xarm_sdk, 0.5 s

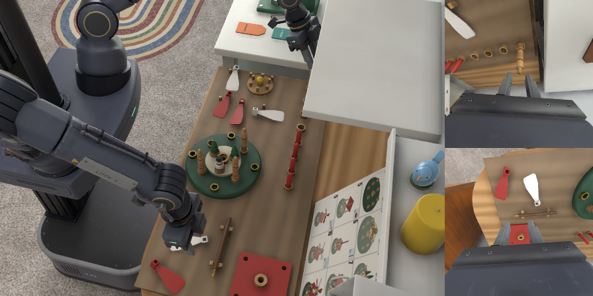R 473 -310 157, 14 0 -99, 0 100 0, 37. L 654 341 135, 45 -16 -88, 34 94 1, 28. Base. Camera 672 -711 1106, -17 56 -81, 97 25 -3
right.set_servo_cartesian([473.4, -310.3, 156.8, 179.8, 7.9, 179.7])
right.set_gripper_position(288)
left.set_servo_cartesian([654.0, 340.7, 134.8, 179.6, 28.4, 159.7])
left.set_gripper_position(215)
base.move(0.0, 0.0, 0.0)

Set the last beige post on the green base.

right.set_servo_cartesian([473.5, -310.3, 156.7, 179.8, 7.9, 179.7])
left.set_servo_cartesian([654.0, 341.6, 93.8, 179.6, 28.3, 159.7])
base.move(-0.1, 0.0, 0.0)
